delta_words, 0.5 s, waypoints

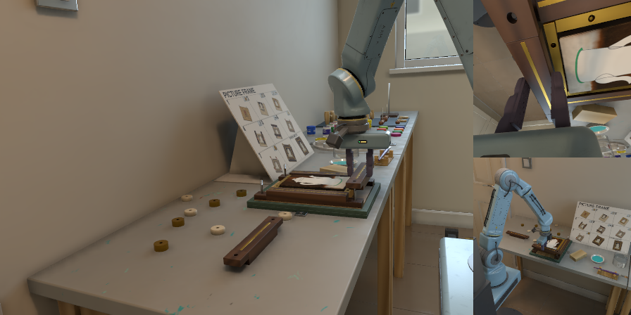R 246 228 864, 1 100 1, -90 1 45, 29. Base. Camera 304, -1 20 98, 100 7 0

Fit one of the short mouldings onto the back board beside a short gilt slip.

R down 25 tipaway 0 close 29 B500500500
